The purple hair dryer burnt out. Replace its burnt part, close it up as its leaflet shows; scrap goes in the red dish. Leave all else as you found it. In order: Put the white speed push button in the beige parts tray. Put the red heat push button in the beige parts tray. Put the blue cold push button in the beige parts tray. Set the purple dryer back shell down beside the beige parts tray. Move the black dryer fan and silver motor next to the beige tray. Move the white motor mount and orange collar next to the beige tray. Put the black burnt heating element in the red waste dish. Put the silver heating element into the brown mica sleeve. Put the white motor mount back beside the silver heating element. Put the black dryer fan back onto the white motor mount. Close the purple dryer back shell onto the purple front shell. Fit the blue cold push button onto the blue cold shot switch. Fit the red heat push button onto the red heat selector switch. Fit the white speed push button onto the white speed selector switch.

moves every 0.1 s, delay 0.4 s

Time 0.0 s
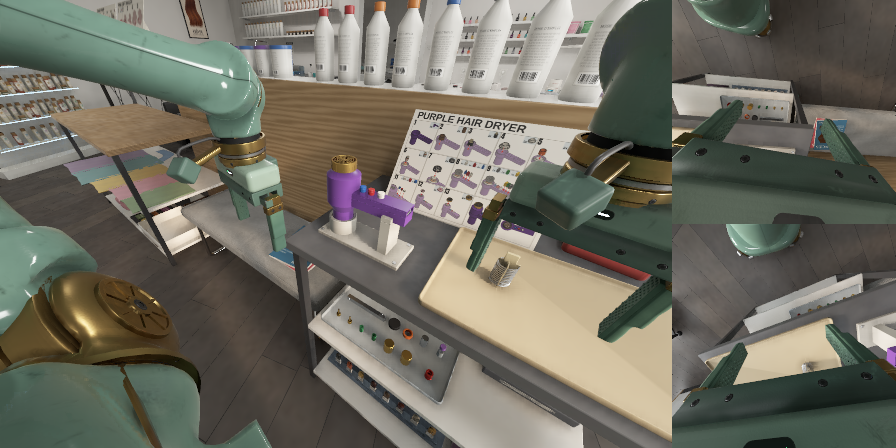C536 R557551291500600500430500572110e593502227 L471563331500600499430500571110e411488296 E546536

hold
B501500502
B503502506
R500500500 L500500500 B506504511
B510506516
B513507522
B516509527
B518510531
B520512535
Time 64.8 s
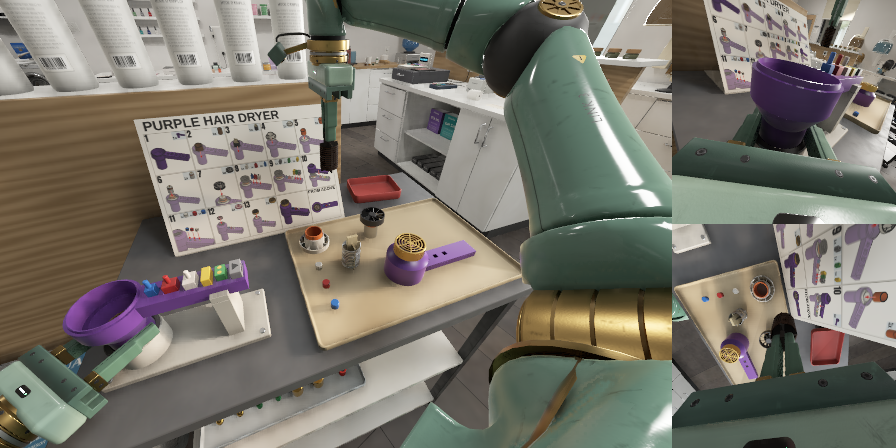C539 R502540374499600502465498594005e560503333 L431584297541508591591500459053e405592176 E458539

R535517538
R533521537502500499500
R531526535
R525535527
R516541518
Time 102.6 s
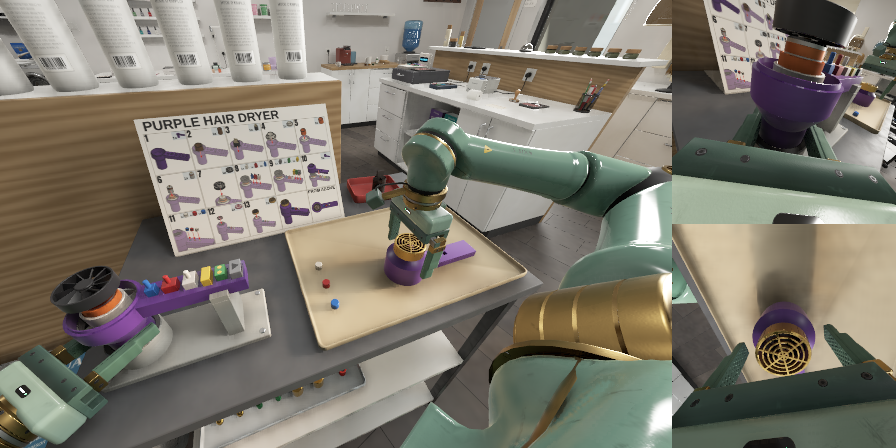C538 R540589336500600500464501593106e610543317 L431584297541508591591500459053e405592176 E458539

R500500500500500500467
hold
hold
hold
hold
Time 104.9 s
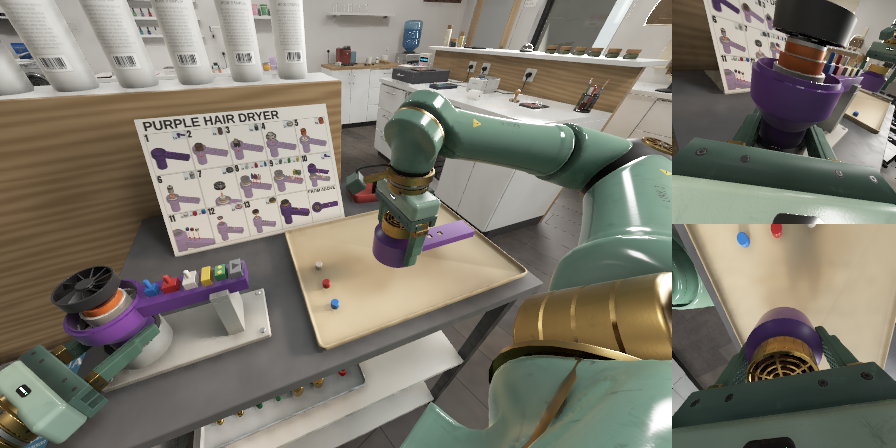C538 R530577332500600500464500593084e603536324 L431584297541508591591500459053e405592176 E458539

R457474485
R456474485500500500500
R455474484
R455474484
R456475484
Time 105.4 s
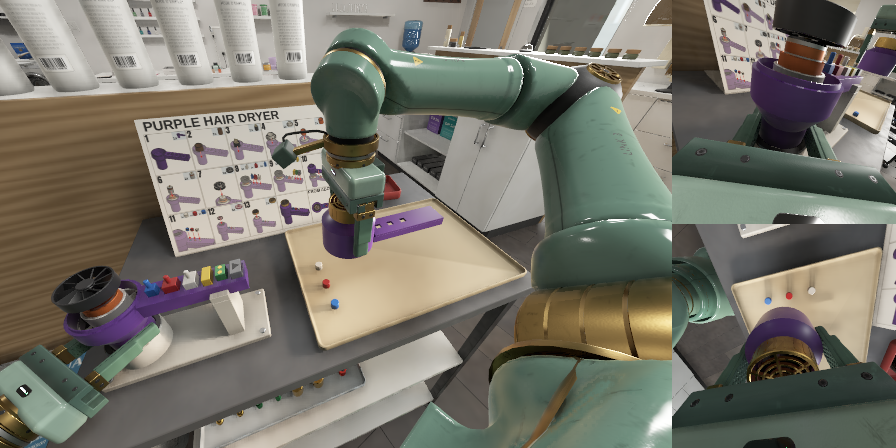C538 R506562323501600500464500593084e580517334 L431584297541508591591500459053e405592176 E458539

R455476484
R454477484e455480486
R453478484
R453479484
R452480484
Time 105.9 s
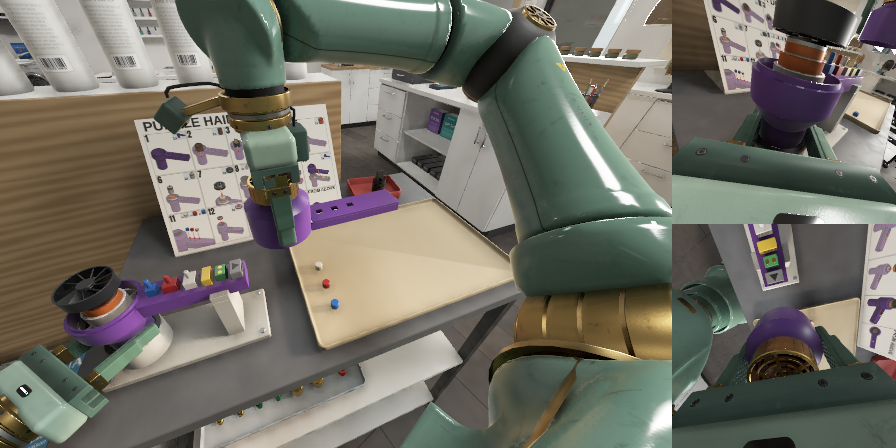C538 R482548313501600500464501593084e554504334 L431584297541508591591500459053e405592176 E458539

R452483483
R451486482
R450491482
R450498483
R456513486
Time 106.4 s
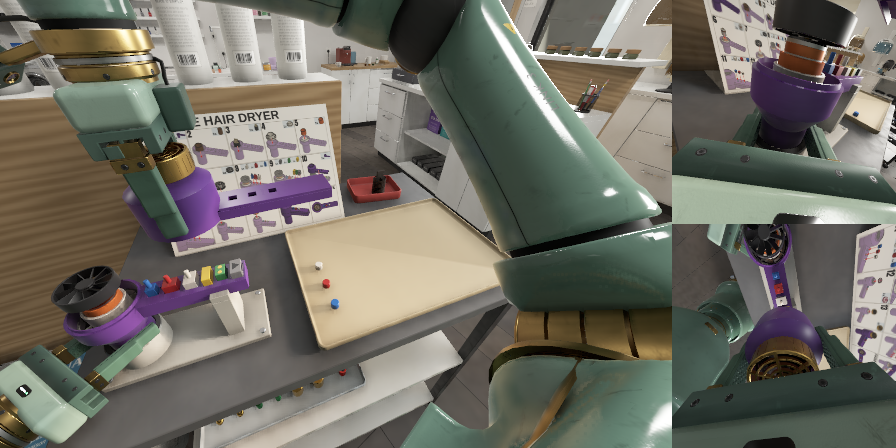C538 R456537303501600500464501593084e528495324 L431584297541508591591500459053e405592176 E458539

R465528488
R479541493
R492547498
R498540501
R500528500
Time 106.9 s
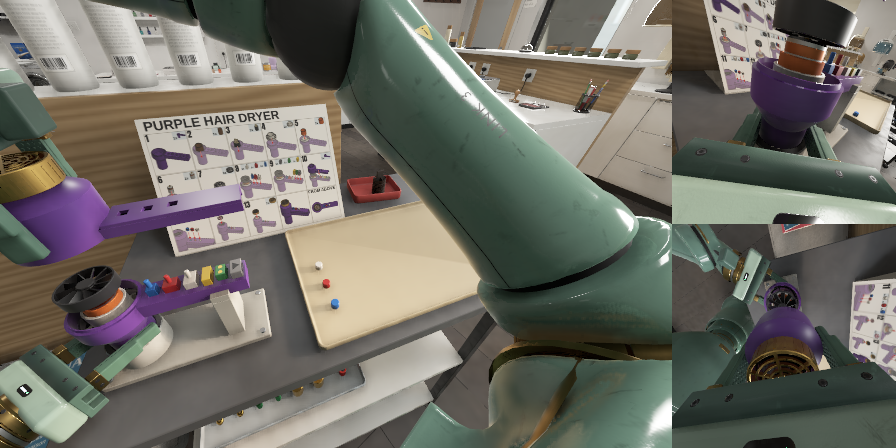C538 R432538294501600500464501593084e503496306 L431584297541508591591500459053e405592176 E458539

R501514499
hold
hold
hold
R500504501
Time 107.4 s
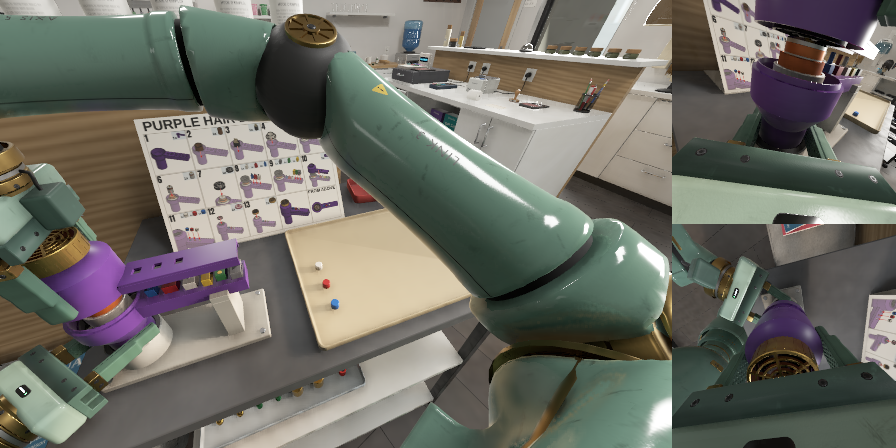C538 R428558292500600500464500593084e498507310 L431584297541508591591500459053e405592176 E458539

R500508501
R500510500
R501510500
R501510500
R501509500
R500505500
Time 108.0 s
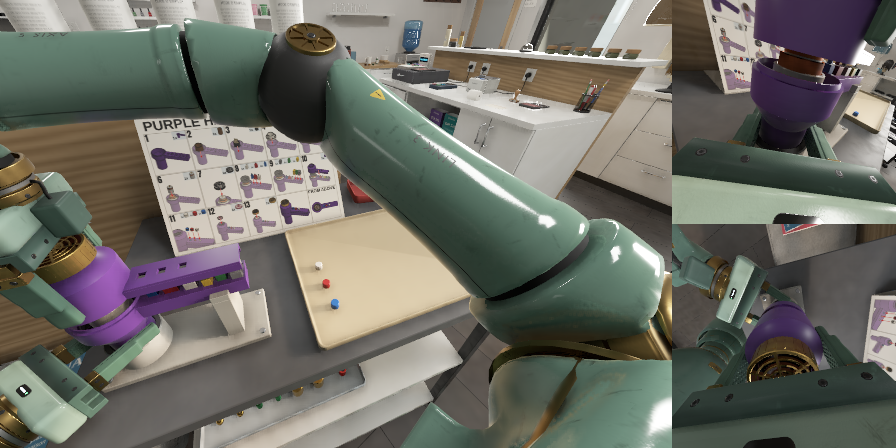C538 R428560293500600500464500593084e498509311 L431584297541508591591500459053e405592176 E458539

hold
hold
hold
R500499501
R500497501
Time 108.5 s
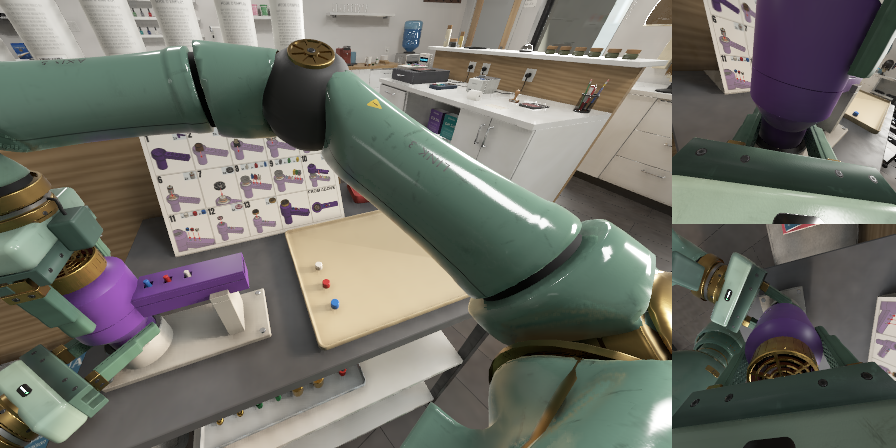C538 R427565293500600499464500593084e498511313 L431584297541508591591500459053e405592176 E458539

R500496501
hold
hold
R500496501501501500522
hold
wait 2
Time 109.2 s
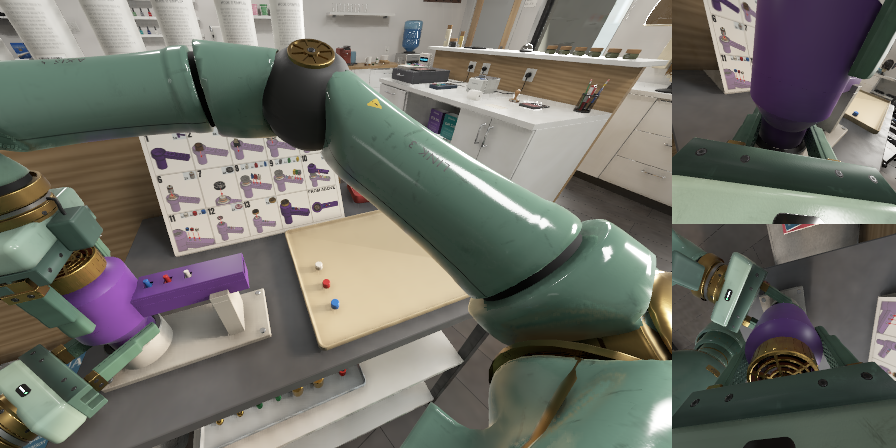C538 R428565292500600499464501593084e498511312 L431584297541508591591499459053e405592176 E458539

R501492499
R500478500
R505468501500499500489
R516463504
R530471507500500500486
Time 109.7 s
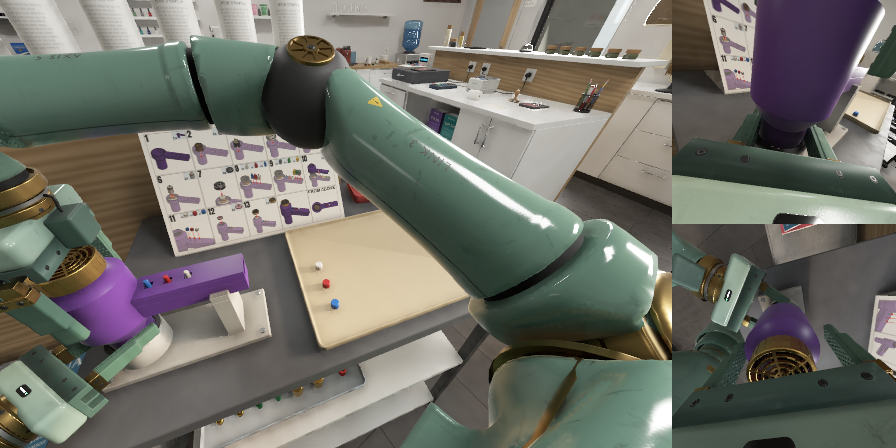C538 R428563293500600500465500594106e498510312 L431584297541508591591500459053e405592176 E458539

R543486511
R551501513500500500486
R553510513
R553516513500500499487
R552521512
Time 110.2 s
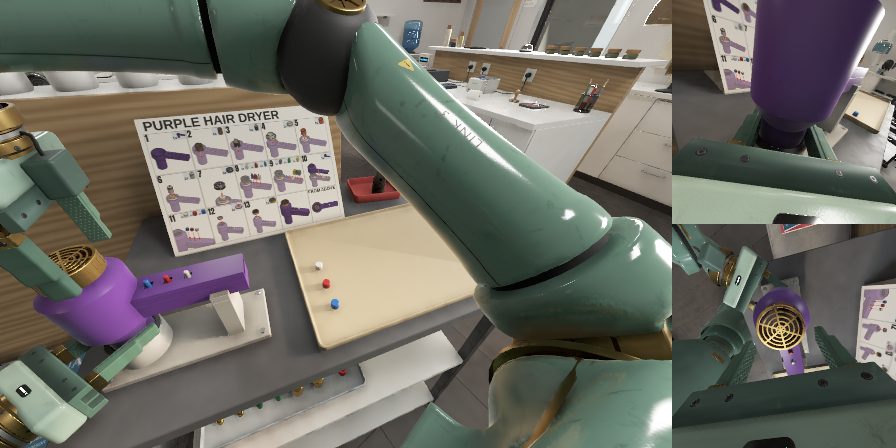C538 R434549294500600500464500593080e505501313 L431584297541508591591500459053e405592176 E458539

R550524512499500499486
R549526512
R548528511500500499491
R547530510
R545532510
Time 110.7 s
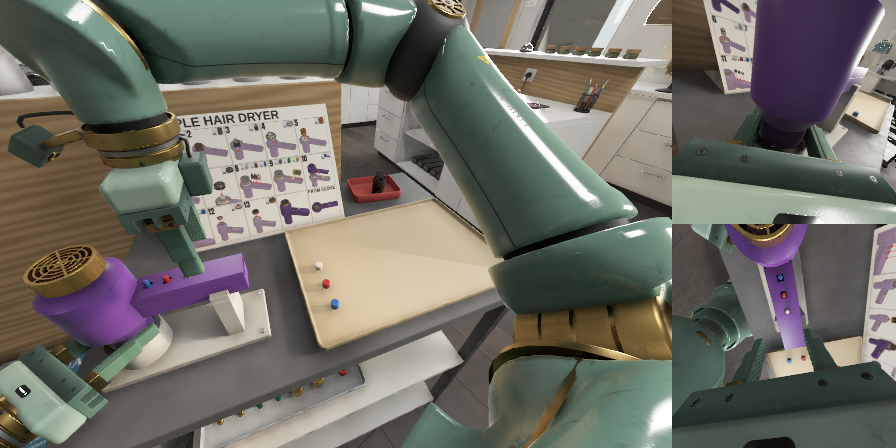C539 R465555303499600500464499593041e535505332 L431584297541508591591500459053e405592176 E458539

R544534510
R540536509
R535539508
R525538505
R512532501
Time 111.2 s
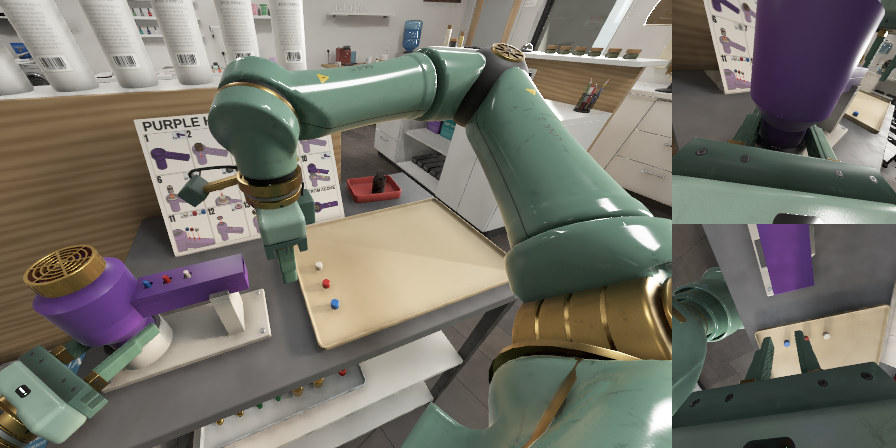C539 R487570309499600500464499593030e555514338 L431584297541508591591500459053e405592176 E458539

R503521500
R501509500
hold
hold
hold
